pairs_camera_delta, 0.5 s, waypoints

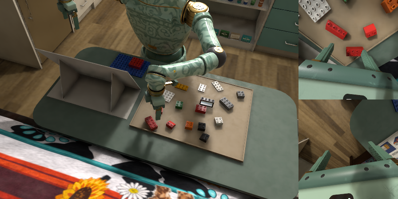R -408 -407 1336, -2 64 77, 64 60 -48, 110. L 26 44 1117, -1 64 77, 24 75 -62, 80. Base. Camera 957, 2 -64 -77

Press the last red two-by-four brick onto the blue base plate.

R: position x=+0 y=+0 z=+0 | L: position x=-17 y=+37 z=-13 rotation rx=-0.5 ry=-8.9 rz=-9.9 | base forward=+0 left=+0 turn_left=+0.0
